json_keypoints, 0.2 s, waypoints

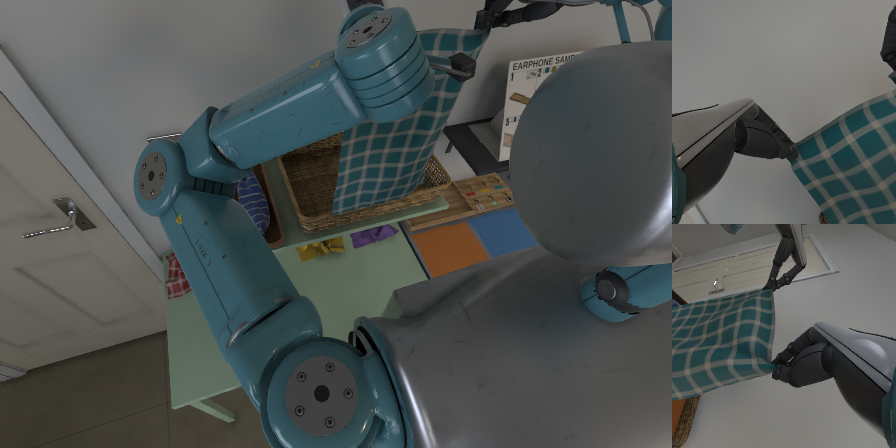R 428 -164 873, 67 1 -75, 37 87 34, 0, tips 15 43 124, 24 56 127, 4 46 124. L 426 54 871, 62 -27 -74, -76 0 -65, 0, tips 15 -37 127, 17 -50 125, 4 -45 124. Base. Camera -12 260 1095, 53 -24 -81, -33 -94 6
{"right": {"points": [347.8, -165.3, 962.8, 424.1, -172.6, 869.9, 431.5, -155.2, 876.8], "thumb": [15.0, 42.5, 124.3], "index": [23.8, 55.5, 127.2], "middle": [3.9, 45.8, 123.6]}, "left": {"points": [351.1, 86.8, 959.1, 418.0, 54.4, 864.3, 433.3, 54.4, 877.2], "thumb": [14.9, -37.3, 126.7], "index": [17.2, -49.9, 125.1], "middle": [4.1, -45.0, 124.4]}, "base": [0.0, 0.0, 0.000]}

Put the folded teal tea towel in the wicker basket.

{"right": {"points": [371.3, -165.6, 961.3, 445.5, -174.4, 866.9, 453.1, -157.1, 873.3], "thumb": [16.8, 59.0, 117.5], "index": [19.9, 37.8, 120.6], "middle": [4.3, 43.8, 122.7]}, "left": {"points": [373.1, 89.8, 958.7, 439.5, 58.2, 863.3, 454.9, 58.3, 876.1], "thumb": [16.9, -63.5, 118.4], "index": [19.2, -35.8, 120.2], "middle": [4.9, -40.7, 122.7]}, "base": [-0.1, 0.2, 0.000]}
